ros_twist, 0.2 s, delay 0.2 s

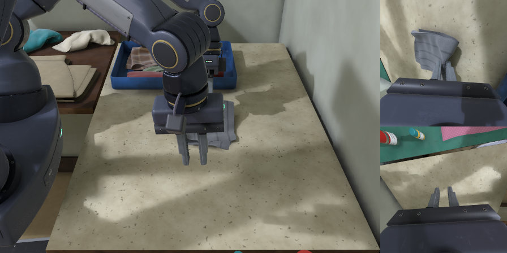R 466 -188 161, 11 4 -99, -98 18 -10, 20. L 549 164 52, -3 -40 -92, 14 91 -40, 11. Base. Camera 399 -711 611, 9 80 -59, 99 -11 0

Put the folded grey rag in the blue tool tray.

right_twist: {linear: {x: 0.000, y: 0.002, z: 0.000}, angular: {x: 0.00, y: 0.00, z: 0.00}}
right_gripper: {position: 0.020}
left_twist: {linear: {x: 0.017, y: 0.081, z: 0.012}, angular: {x: -0.07, y: 0.01, z: 0.05}}
left_gripper: {position: 0.008}
cmd_vel: {linear: {x: 0.000, y: 0.000}, angular: {z: 0.00}}
